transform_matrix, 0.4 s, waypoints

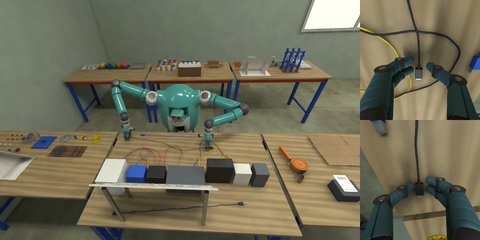R 216 -464 877, 1 -6 -100, 99 -13 2, 25, tips 0 -22 145, 12 20 147, -12 20 147. L 323 250 890, 2 2 -100, -100 5 -2, 25, tips 0 22 145, 12 -21 147, -12 -20 147. Base. Camera 1312 119 1966, -78 -7 -63, -6 100 -4
right matrix: 0.132 0.991 0.007 0.216 0.989 -0.132 -0.064 -0.464 -0.063 0.015 -0.998 0.877; gripper: 0.025; thumb: 0.000 -0.022 0.145; index: 0.012 0.020 0.147; middle: -0.012 0.020 0.147
left matrix: -0.050 -0.999 0.020 0.323 -0.999 0.050 0.020 0.250 -0.021 -0.019 -1.000 0.890; gripper: 0.025; thumb: 0.000 0.022 0.145; index: 0.012 -0.021 0.147; middle: -0.012 -0.020 0.147
base: 0.000 0.000 0.000

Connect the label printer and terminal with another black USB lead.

right matrix: 0.131 0.991 0.002 0.215 0.989 -0.131 -0.065 -0.464 -0.064 0.010 -0.998 0.876; gripper: 0.026; index: 0.012 0.022 0.148
left matrix: -0.022 -1.000 0.019 0.326 -1.000 0.022 0.020 0.260 -0.021 -0.018 -1.000 0.876; middle: -0.012 -0.021 0.147
